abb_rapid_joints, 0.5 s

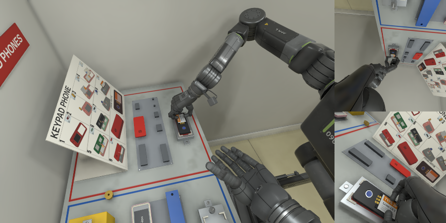R joints 109 68 -122 119 -126 47 -122, 464 -284 887, 0 0 -100, 99 15 0, 12, tips 17 27 106, 18 64 108, 6 44 74, -10 41 66, -21 39 60. L joints 135 52 -131 131 20 0 -56, 431 31 1125, 69 -70 17, 33 52 79, 96, tips 15 25 116, 21 -117 117, 4 -119 118, -13 -119 114, -27 -113 96. Torso joints 273. Base. Camera 526 195 1470, -1 -67 -74, -100 4 -3
T_ROB_R: MoveAbsJ [108.8,68.2,-122.1,119.1,-126.5,47.3,-121.5], vmax, fine, tool0;
T_ROB_R: g_MoveTo 11.6;
T_ROB_R: Set_thumb [17.0,27.0,106.4];
T_ROB_R: Set_index [17.7,63.5,107.6];
T_ROB_R: Set_middle [5.9,43.8,73.8];
T_ROB_R: Set_ring [-9.7,40.5,65.9];
T_ROB_R: Set_little [-20.8,39.1,59.5];
T_ROB_L: MoveAbsJ [135.1,52.0,-131.2,131.4,20.1,0.3,-56.0], vmax, fine, tool0;
T_ROB_L: g_MoveTo 96.0;
T_ROB_L: Set_thumb [14.9,24.5,116.2];
T_ROB_L: Set_index [21.0,-117.5,117.2];
T_ROB_L: Set_middle [3.7,-118.7,117.8];
T_ROB_L: Set_ring [-12.6,-119.1,114.5];
T_ROB_L: Set_little [-27.4,-112.5,96.3];
Set_torso [272.7];
Set_base [0.0,0.0,0.0];

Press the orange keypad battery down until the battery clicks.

T_ROB_R: MoveAbsJ [109.2,67.5,-123.6,118.8,-127.4,46.4,-120.3], vmax, fine, tool0;
T_ROB_R: g_MoveTo 0.0;
T_ROB_R: Set_thumb [18.1,30.5,106.5];
T_ROB_R: Set_index [17.8,61.0,107.7];
T_ROB_R: Set_middle [5.5,43.7,74.2];
T_ROB_R: Set_ring [-10.6,40.1,66.3];
T_ROB_R: Set_little [-21.8,39.1,59.6];
T_ROB_L: MoveAbsJ [134.8,52.1,-131.1,131.4,20.0,0.3,-56.1], vmax, fine, tool0;
T_ROB_L: Set_thumb [14.3,25.1,115.9];
T_ROB_L: Set_middle [3.8,-119.1,118.2];
T_ROB_L: Set_ring [-12.5,-118.4,114.2];
T_ROB_L: Set_little [-28.2,-115.1,93.4];
Set_torso [273.5];
Set_base [0.1,0.1,0.0];
